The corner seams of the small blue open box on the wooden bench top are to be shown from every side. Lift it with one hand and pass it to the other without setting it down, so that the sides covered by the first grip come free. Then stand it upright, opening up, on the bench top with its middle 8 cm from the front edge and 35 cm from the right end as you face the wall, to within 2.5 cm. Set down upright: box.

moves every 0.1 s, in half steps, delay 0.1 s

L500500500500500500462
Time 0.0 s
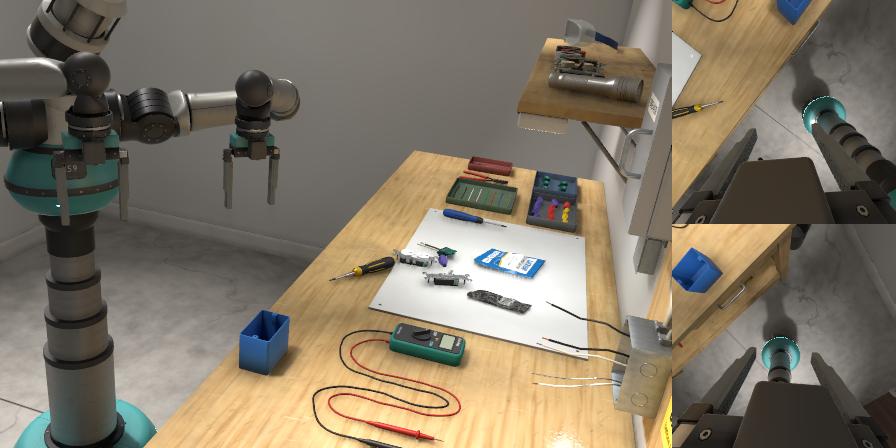C522 R409612509500600500410500457080e343563509 L466624573500600501410500456080e475583636

L505504485500496500500
L513508464500492500500
L520514440500486500500
L527520419500482500500
L531524407500478500500e506466420
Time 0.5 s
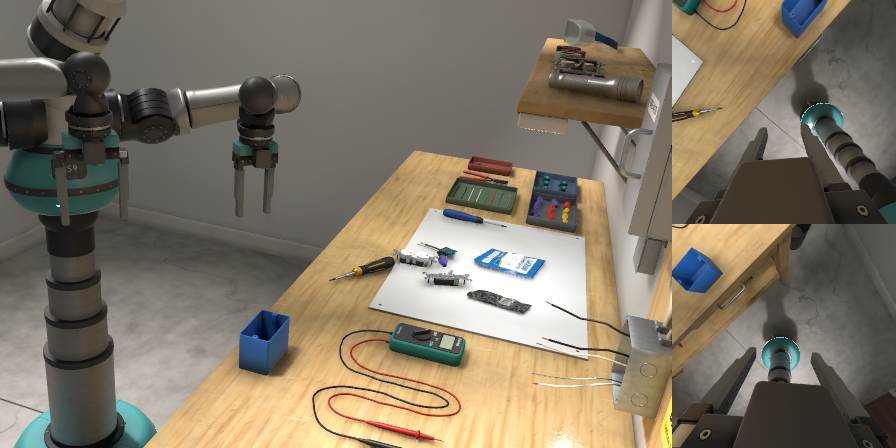C522 R409612509500600500410500457080e343563509 L470627561500600501415500447042e476575627

L534526404497474499500e504480412
L534528404497472499500
L532530404497470499500
L531532407497468499500
L528536412497466499500
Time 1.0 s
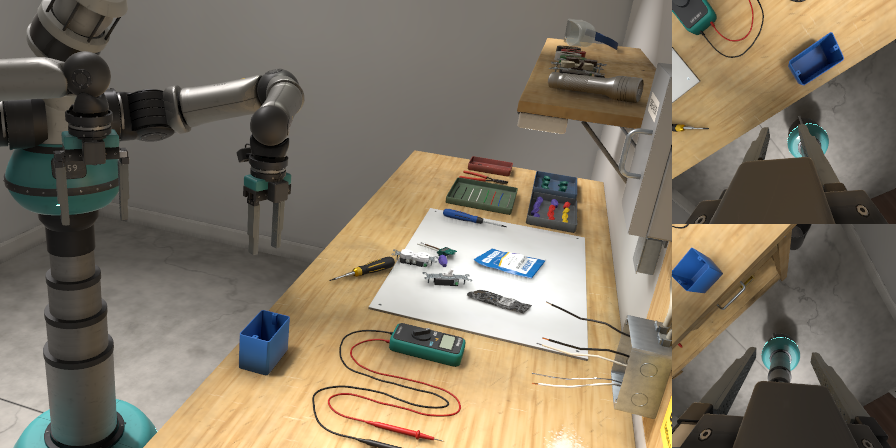C522 R409612509500600500410500457080e343563509 L479635535500600501432500427042e475571602

L527536424497464499500
L523536436498464501500
L518536449498464501500e482514442
L513534464499466498500e485510459
L508530477499474498500
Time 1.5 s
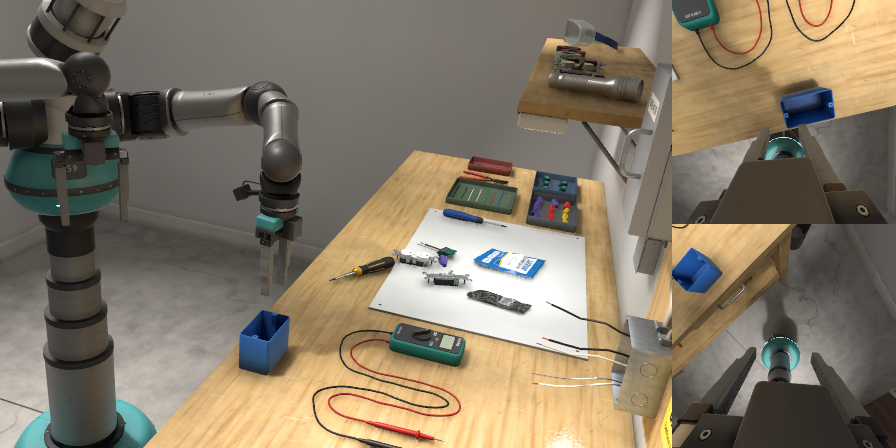C522 R409612509500600500410500457080e343563509 L484645519500600500460500408042e470575584

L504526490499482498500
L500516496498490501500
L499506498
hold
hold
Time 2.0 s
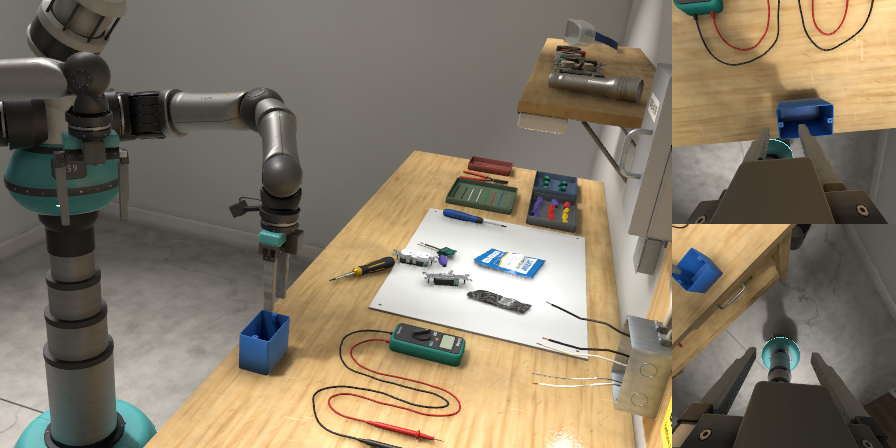C522 R409612509500600500410500457080e343563509 L484649517499600500468500405042e470577582

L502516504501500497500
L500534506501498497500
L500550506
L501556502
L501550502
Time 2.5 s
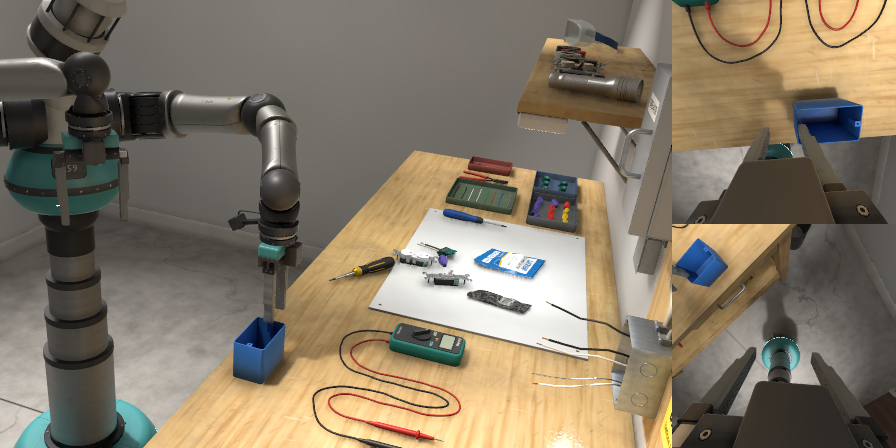C522 R408611509500600500410500457080e343563509 L485655518501600498469499405041e471580583

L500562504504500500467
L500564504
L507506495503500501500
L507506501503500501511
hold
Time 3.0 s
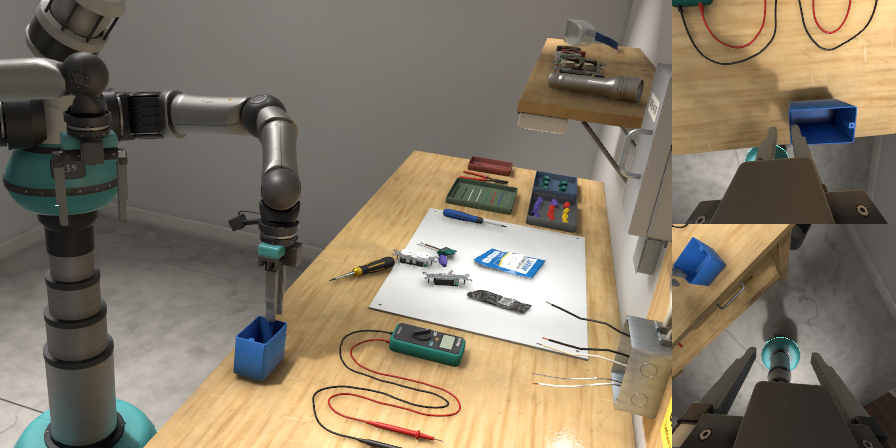C522 R409612509500600500410500457080e343563509 L486656516500600495469495405022e471581584

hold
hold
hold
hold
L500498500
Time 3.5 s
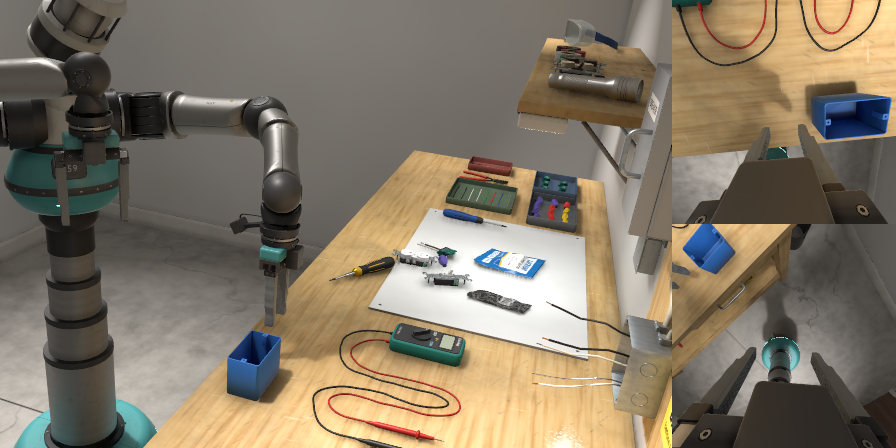C522 R409612509500600500410500457080e343563509 L485656517500600496469496405040e471581583

L500488500
L501468502
L498454490502500499500
L493448468504500498500
L492464445504500500500
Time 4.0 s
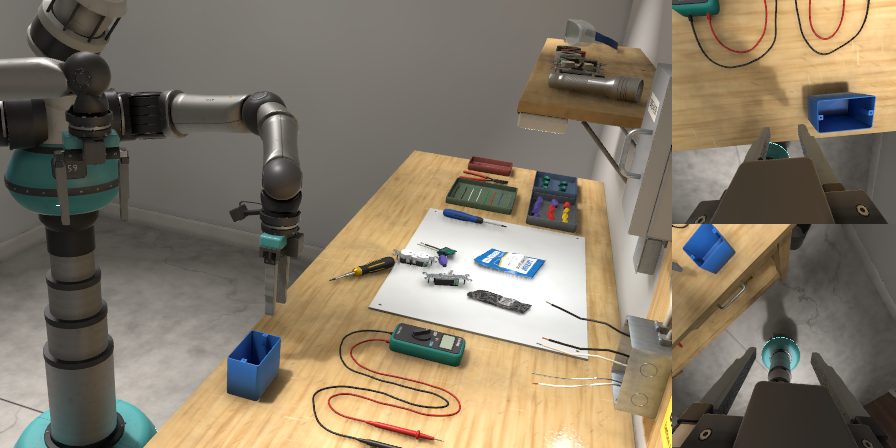C522 R409612509500600500410500457080e343563509 L485648514501600497469498405040e469578580

L490488428504498500500
L490510435504498500500
L491516452
L497514473502500499500
hold
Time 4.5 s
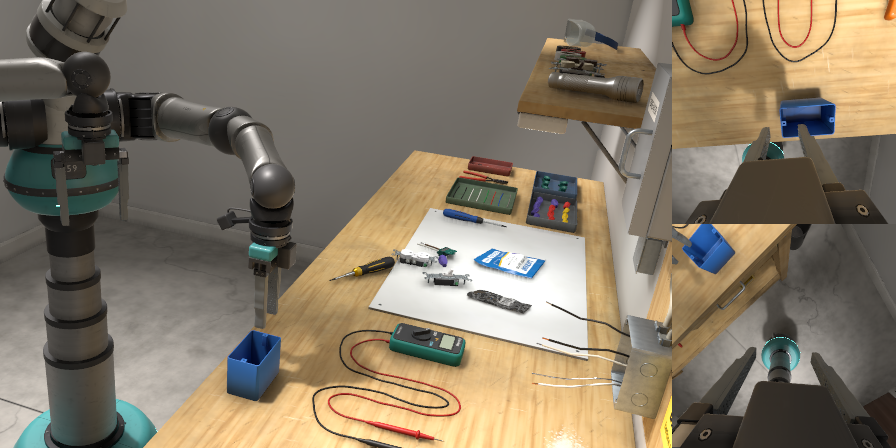C522 R409612509500600500410500457080e343563509 L482648499500600501470501405040e456585561

L501502497
hold
hold
hold
L502516506498500501500
L502534510498502501500
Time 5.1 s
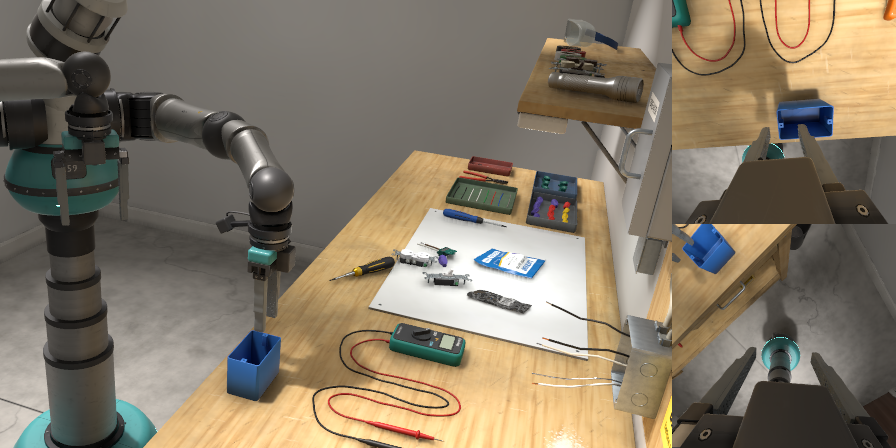C522 R408612509500600500410500457080e343563509 L482650500500600500470500405040e456585561

L501550508e511512511
L499558503
L499550498
L500536500497500499467
L500520500
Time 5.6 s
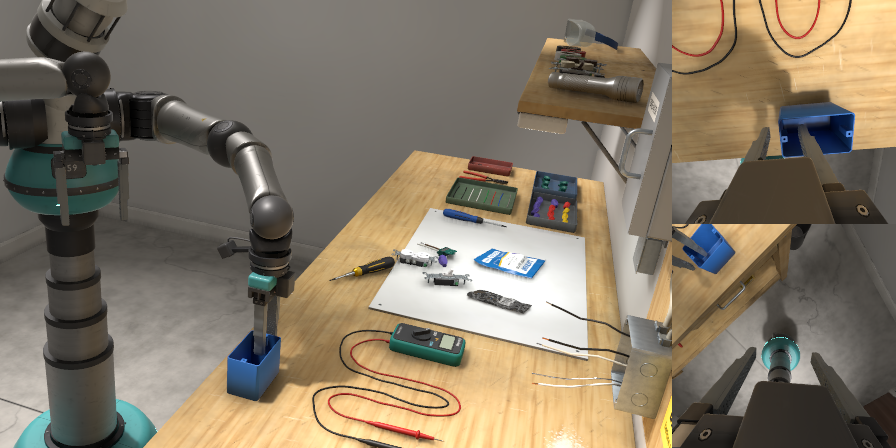C522 R409612509500600500410500457080e343563509 L483663501500600499469499405032e458590563

L500510500500500500500
hold
hold
hold
R520506507496494495500 L501482502500504500500
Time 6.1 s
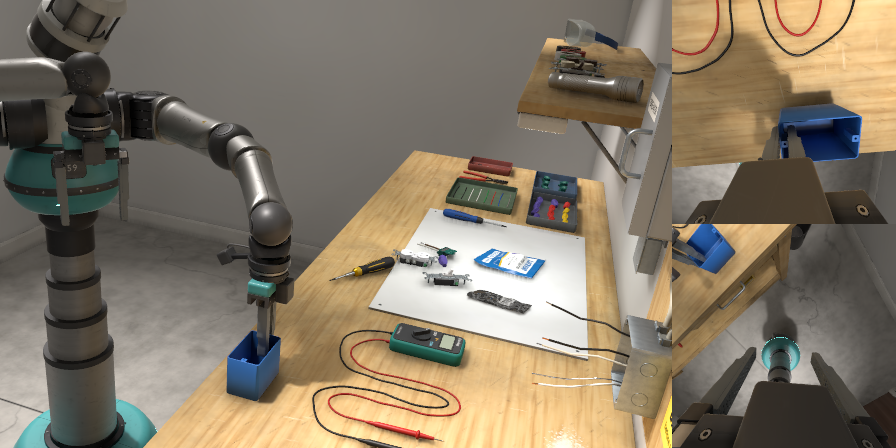C522 R409612509500600500410500457080e343563509 L483664501500600500469500405010e458591562

R545512514494486490500 L501466502500510500497
R565518521489480485500 L503460503500520500500
R575522523487476479500 L504462505500530500500
R577524524486474478500 L503464507500536500500
R576522522486474478500 L506466508500536500500
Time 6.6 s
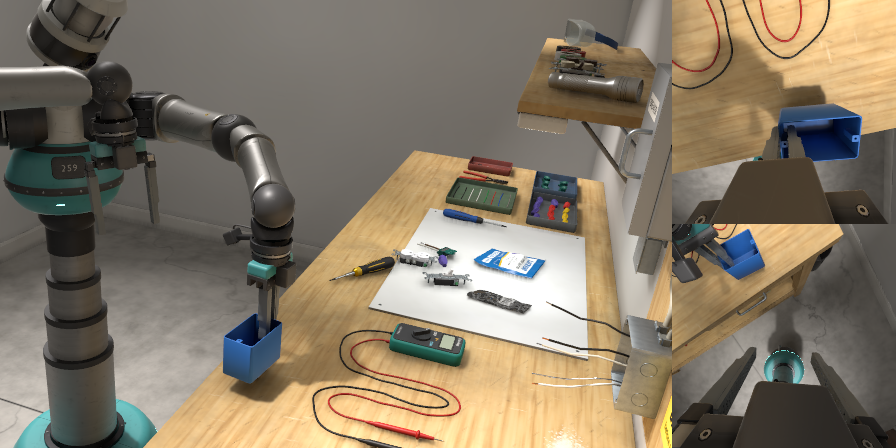C522 R428617515518598491422508438080e350566511 L483653502500600499446500416010e460586565

R574522521484474478500 L507468512500536500500
R569520521484474478500 L508470514500536500500
R565520521487474479500 L509472516500536500500
R562518518487474479500 L509474516500536500500e509478516
R560516514486474478500 L510476518500536500500
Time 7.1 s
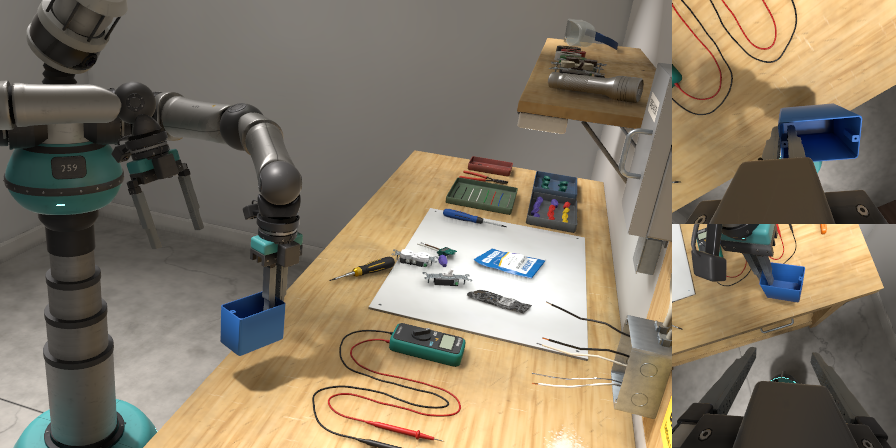C522 R444622519537592485439512421080e357570512 L485646505500600499423500436010e462581569

R556514516486474478500 L513480521502536499500
R552514515484474478500 L514482524502536499500
R548514512484474478500 L514482524500534500500
R544514512486472478500 L515484526500534500500
R541512511486472478500e498518494 L517488530500536500500
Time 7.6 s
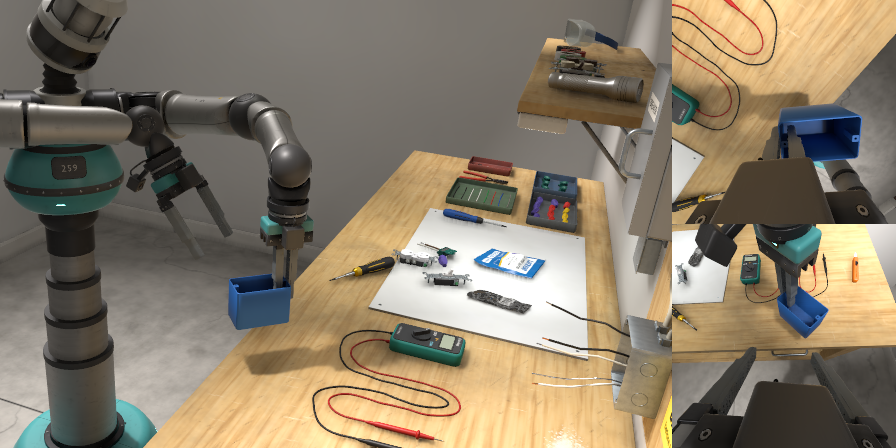C522 R459626523559580485464510407080e360576511 L489641512500600500406500465010e466578575

R538510508486474478500e498518494 L518490532500536500500
R534508510487474479500 L520492533500536500500
R529510507487476479500 L520494533502534499500
R524510505488478481500 L519496531503532501500
R519508503489482485500 L515496526501526502500
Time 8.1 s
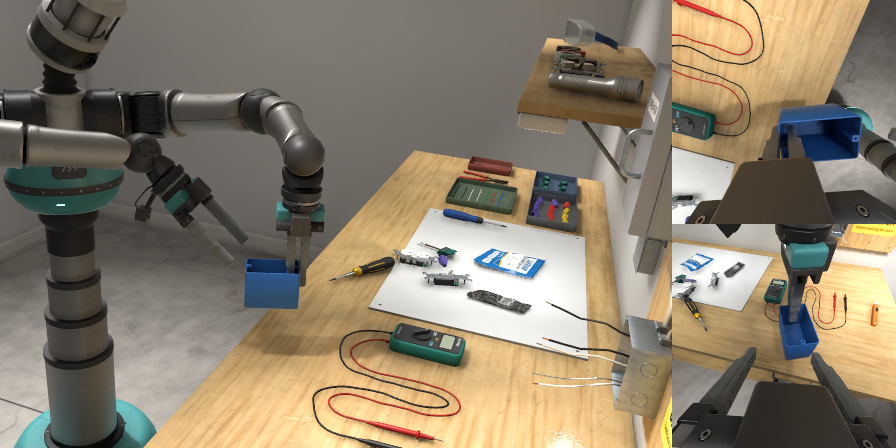C522 R468629525576564493490502401080e359583510 L495639521500600500400500500010e471577583

R515506500494488490500 L511498521500518500500
R508504499 L505500511
L502500504500502500500
R500500500 L500500500
hold
R504502500
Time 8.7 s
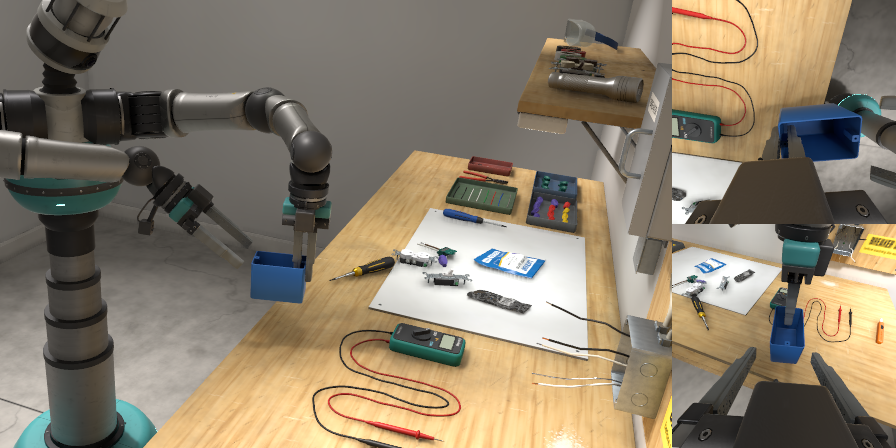C522 R469630525579562495493500400080e359585509 L496639523500600500400500507010e472578586

R522512495
R542524491503502501500
R560540492
R567548494500502500500
R554542495
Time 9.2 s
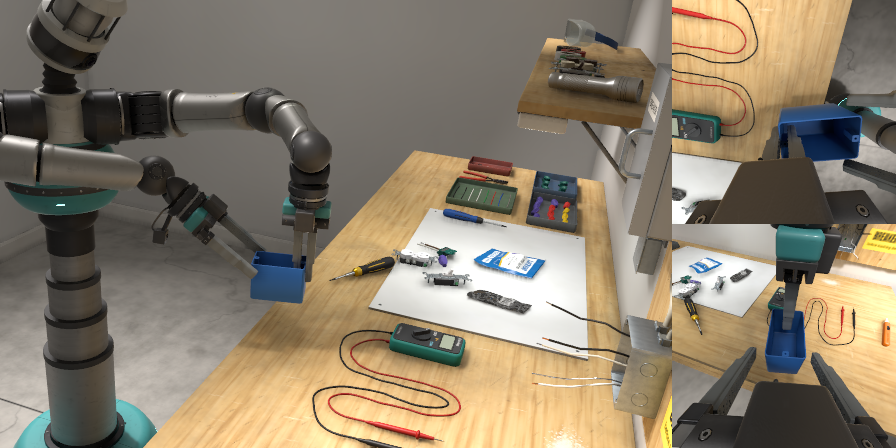C522 R480636524578562495492501400080e369590516 L496639523500600500400500506010e472578586

R538528497499500498472
R521514498
R510508498
hold
hold
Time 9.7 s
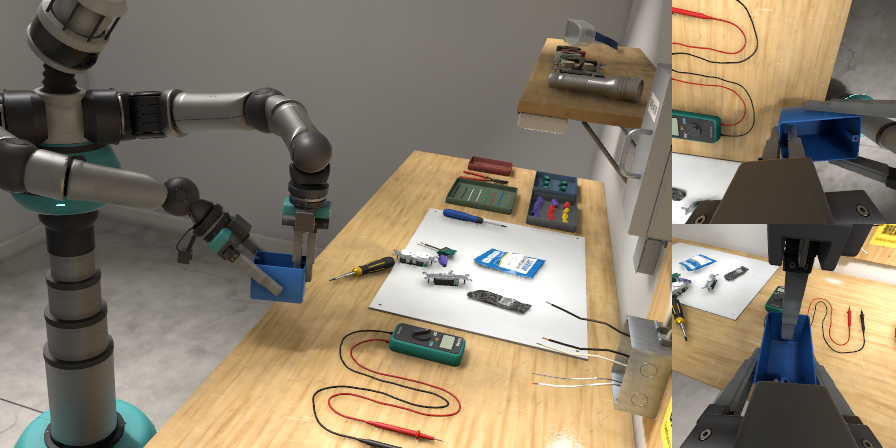C522 R487642523578562494492501400057e374594520 L496639523500600500400500506010e472578586

hold
R500500500500500500494 L499498498500500500519
hold
L500500500
hold
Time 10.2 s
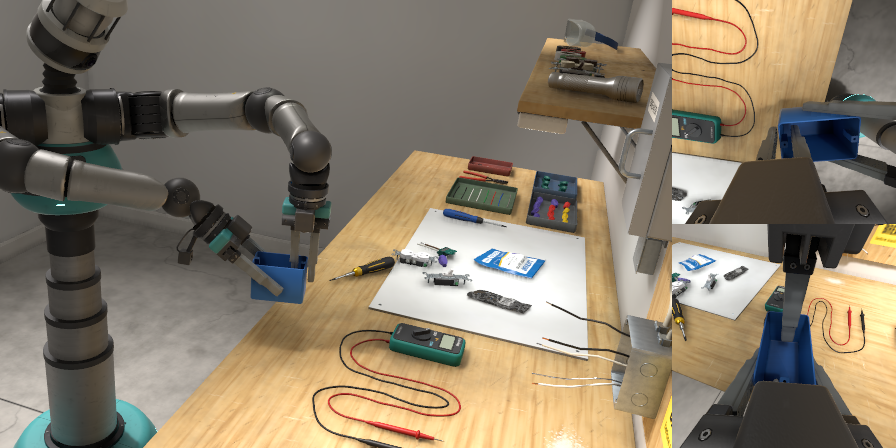C522 R487642523578562494492501400057e374594520 L496639523500600500400500506028e472577586

R500508500500502500500 L501484502500500500512
R501526497 L501450502
R500542480500508500500 L511432515e494466507
R498550453500520500500 L529438538
R498550434500526500500 L547458561
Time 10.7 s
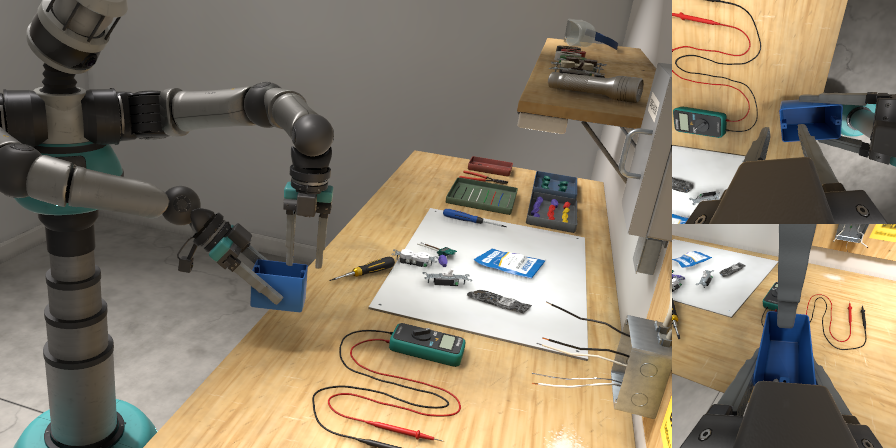C522 R487649520578562491487501401057e375599521 L498629525500600500400500507041e471572589

R500548426497526499500 L555482570
R500546437497522499500 L554498566
R498548460498516501500 L545504557
R499544481500508500500 L534502546
R500534494 L525502533
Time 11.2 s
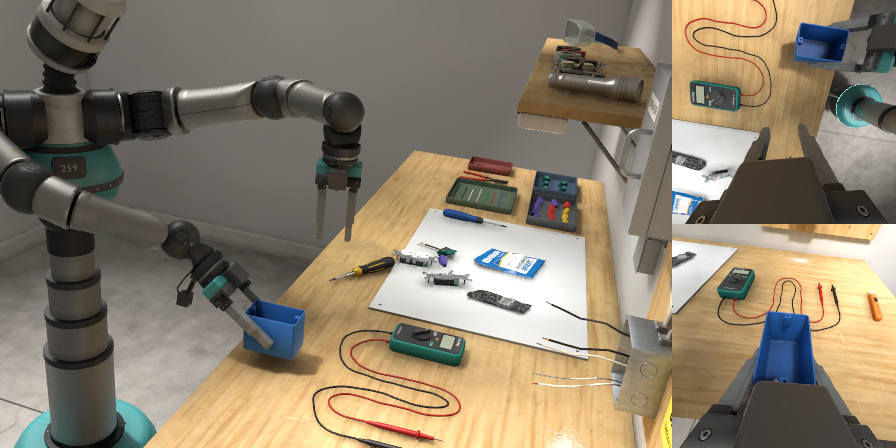C522 R487663505574562475468500405057e378607525 L511625542500600500400500506041e475574599

R499522498 L515500520
R500512500 L508500508
R500506500
hold
hold
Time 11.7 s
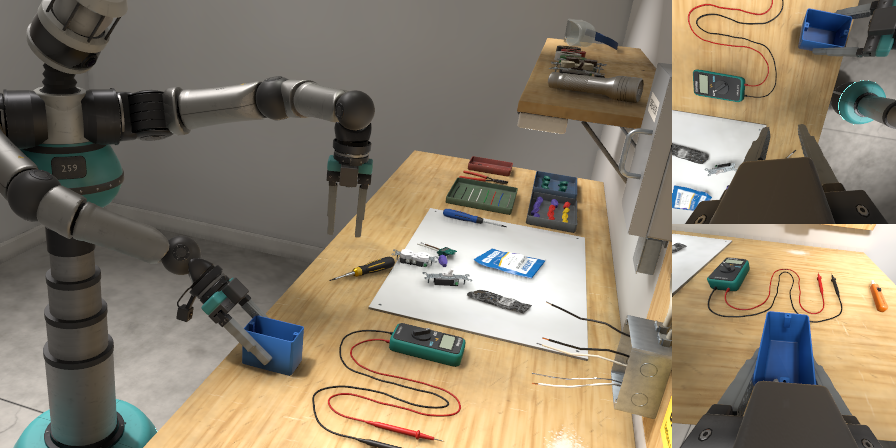C522 R486667504575562475468500405057e378609527 L514625546500600500400500507041e475574601

R500500500500502500523
hold
hold
hold
hold
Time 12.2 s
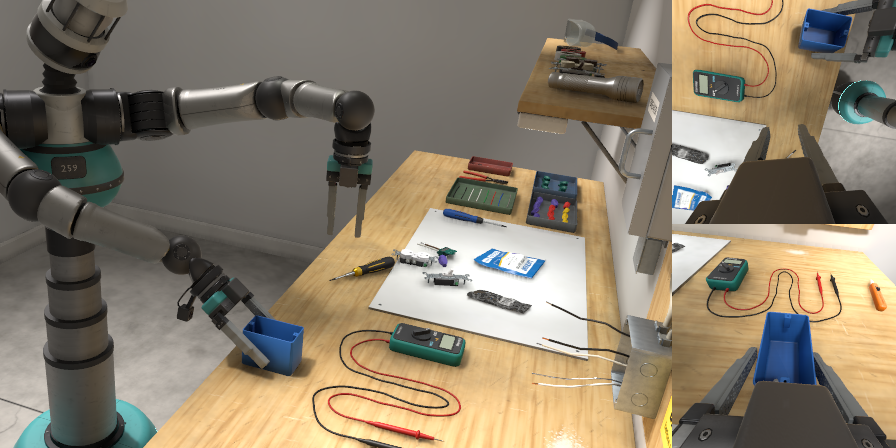C522 R487667504574562474467500406080e378609527 L514625546500600500400500507041e475574601

hold
R498500501
R483488505
R465474510
R444456517
R431444522
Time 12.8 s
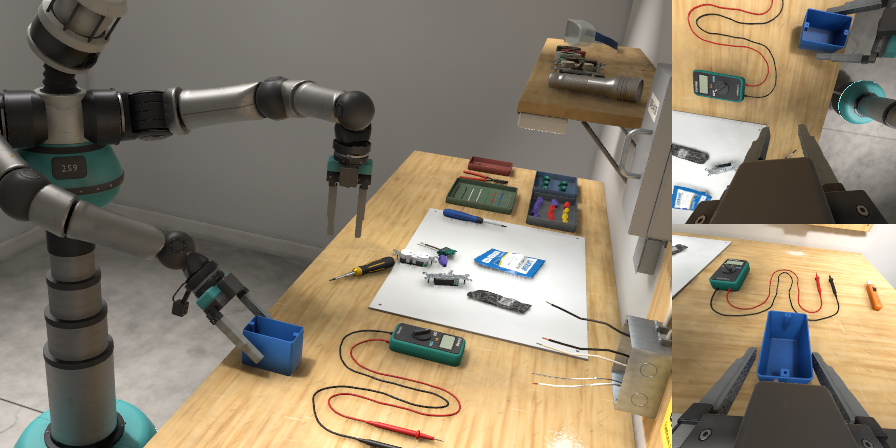C522 R481663506574561474467500406080e370606518 L514625546500600500400500507041e475574601

R426440524
R428444526501498502500
R443456519
R460468514
R480484508
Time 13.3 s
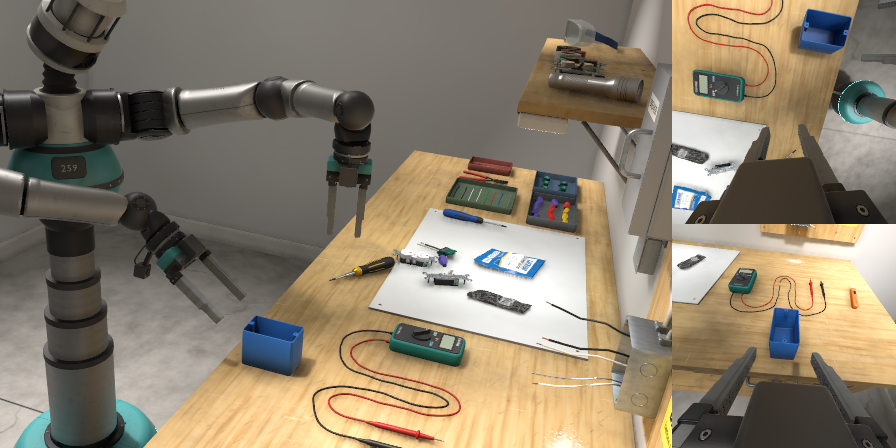C522 R463647512575561474468500405080e356597508 L514625546500600500400500507041e475574601

hold
hold
hold
hold
hold
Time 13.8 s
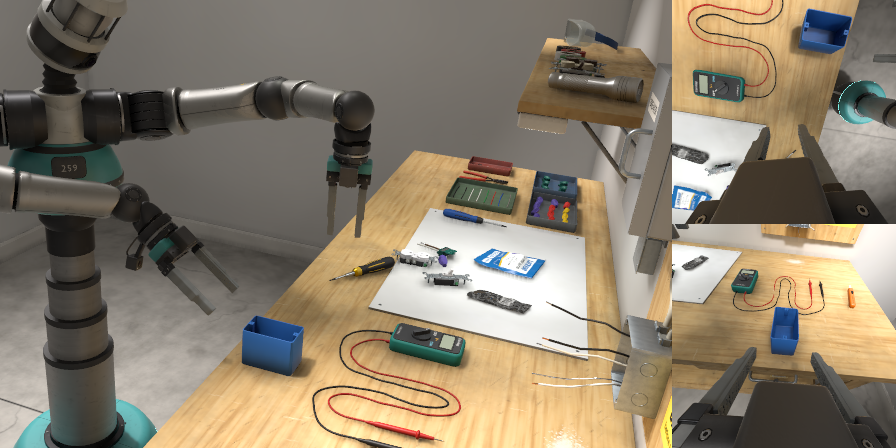C522 R462647513575562475468500405080e355597508 L514625546500600500400500507041e475574601

hold
hold
hold
hold
hold
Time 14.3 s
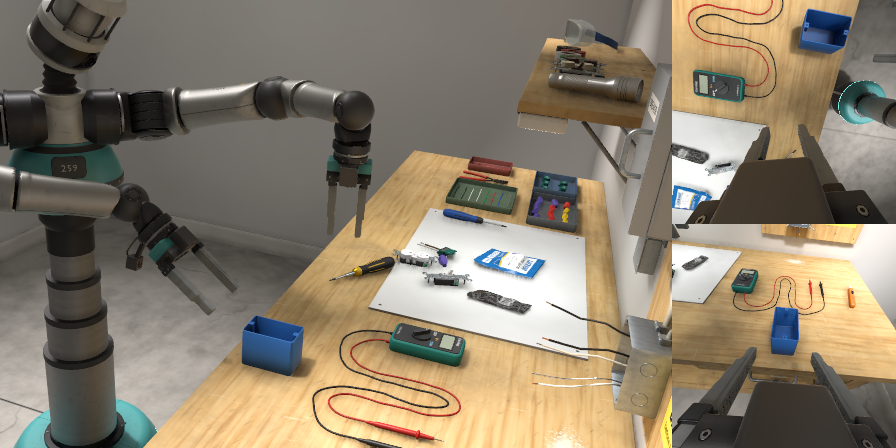C522 R462647513575562475468500405080e355597508 L514625546500600500400500507041e475574601

done
